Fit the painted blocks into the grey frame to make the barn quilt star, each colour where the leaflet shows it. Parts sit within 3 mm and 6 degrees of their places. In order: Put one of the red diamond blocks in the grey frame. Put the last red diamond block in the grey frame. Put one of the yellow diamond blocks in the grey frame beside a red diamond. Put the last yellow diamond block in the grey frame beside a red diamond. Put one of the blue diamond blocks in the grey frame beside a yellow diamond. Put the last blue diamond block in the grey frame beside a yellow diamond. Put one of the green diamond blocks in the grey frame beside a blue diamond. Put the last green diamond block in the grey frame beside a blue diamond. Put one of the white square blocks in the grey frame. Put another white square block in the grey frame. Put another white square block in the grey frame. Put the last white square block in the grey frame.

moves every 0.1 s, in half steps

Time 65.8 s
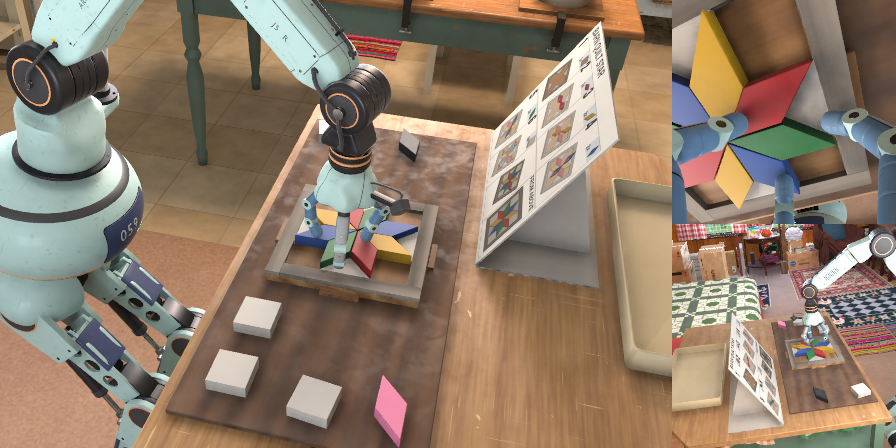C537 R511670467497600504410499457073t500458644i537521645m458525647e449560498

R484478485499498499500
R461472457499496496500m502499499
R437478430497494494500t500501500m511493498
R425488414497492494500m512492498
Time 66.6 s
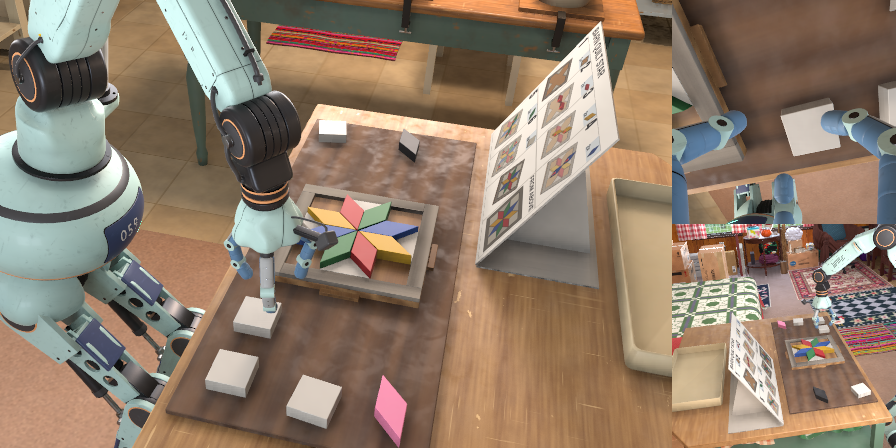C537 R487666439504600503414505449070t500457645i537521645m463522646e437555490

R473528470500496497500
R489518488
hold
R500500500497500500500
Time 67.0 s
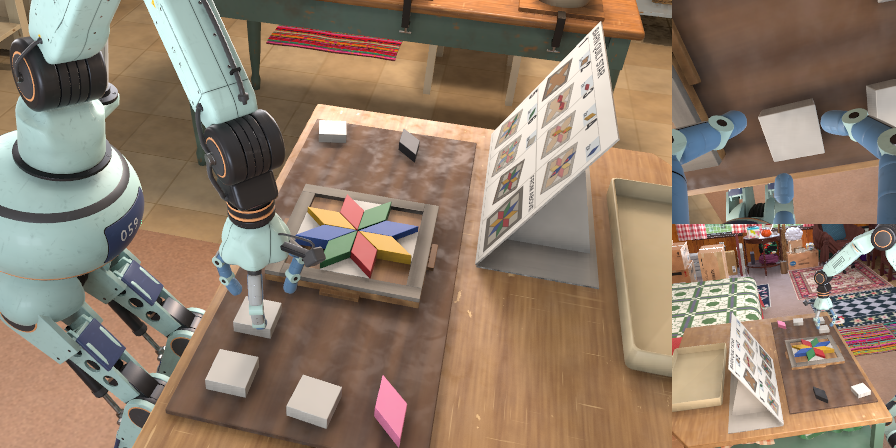C537 R483670435506600504415507448070t500457645i537521645m463521646e436556487

hold
hold
R501512499
R503522497
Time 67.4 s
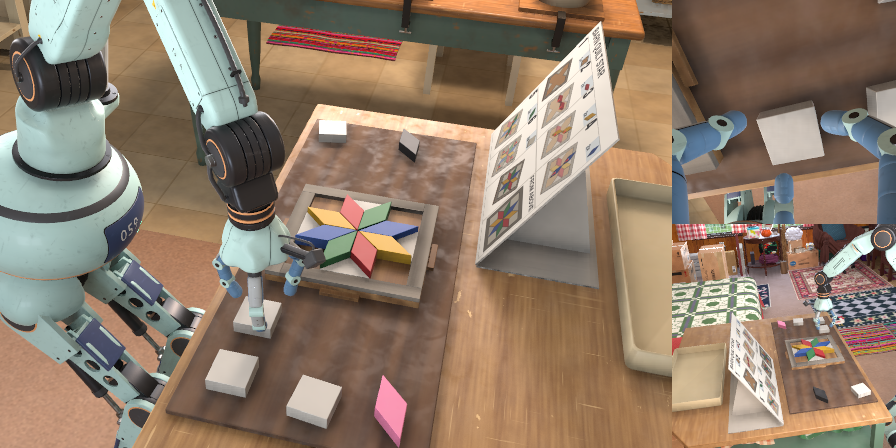C537 R484671434506600503415506448070t500457645i537521645m463521646e437556487

R503530497
R501534499
R500524503
hold
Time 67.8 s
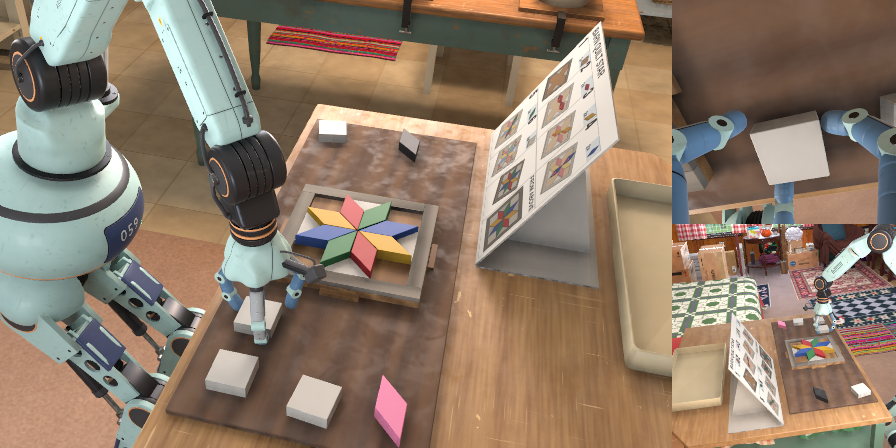C537 R484677434506600503415506448070t500457645i537521645m463522645e439559484

R500500500
hold
Rt500504496i495498494m504498494
Rt500505494
Rt500505494i496498494m504498494
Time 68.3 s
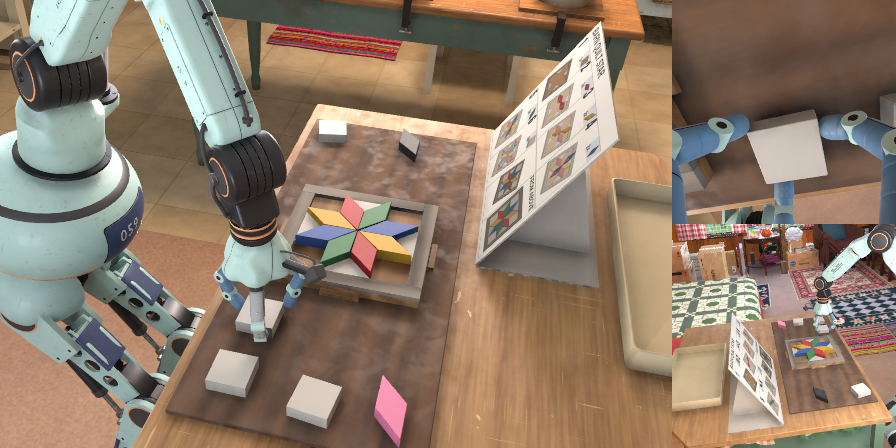C537 R484677434506600503415506448063t500460642i534520641m466520641e439559484

Rt500503498i499499500m501499500
Rt500503501i496497500m504497500
Rt500502502
R500496500t500503500i495497498m504497498
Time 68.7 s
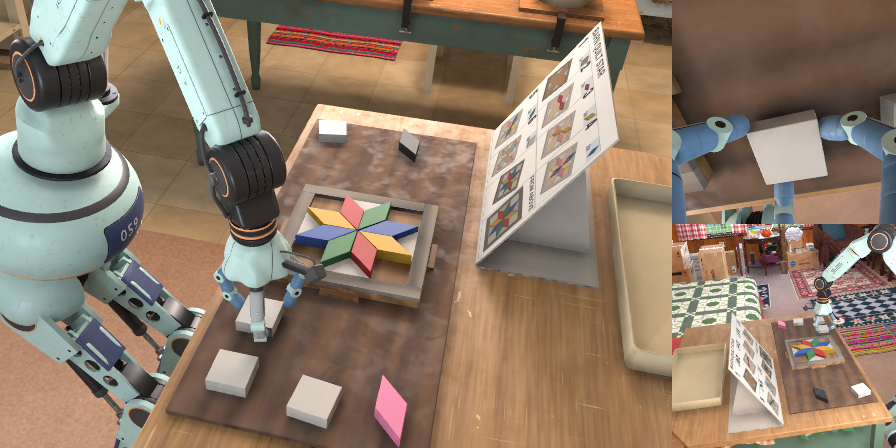C537 R484677434506600503415506448061t500460642i533519640m467519641e439559484

R500480500m504498499
R501462504
R511450528501500499500
R523450552503500497500
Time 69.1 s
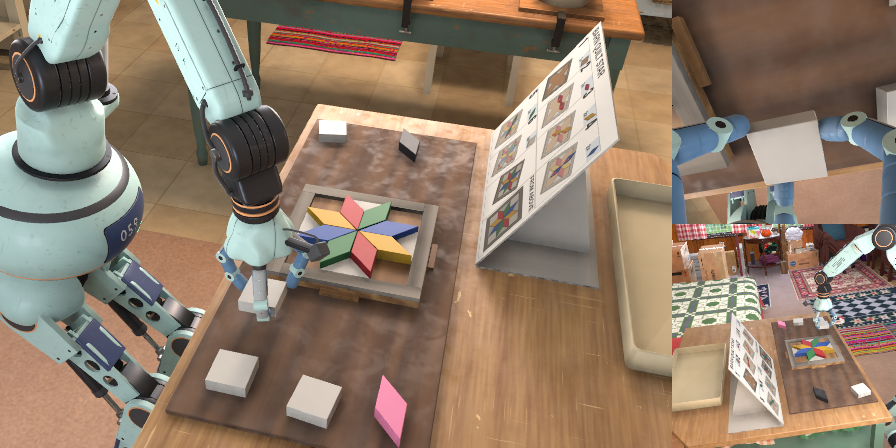C537 R486668438507600503415507448061t500461641i533519640m467519641e437555488

R535464578503500497500
R543484596503498495500
R543500596503498495500
R536506583503500495500
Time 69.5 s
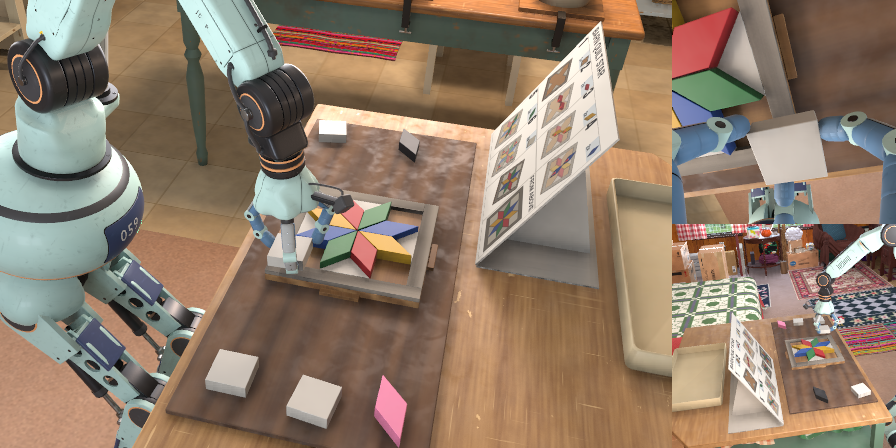C537 R494665458510599505416511447061t500461641i533519640m467520641e435551498

R525512558504500496500
R515516535504500496500
R506512516
hold
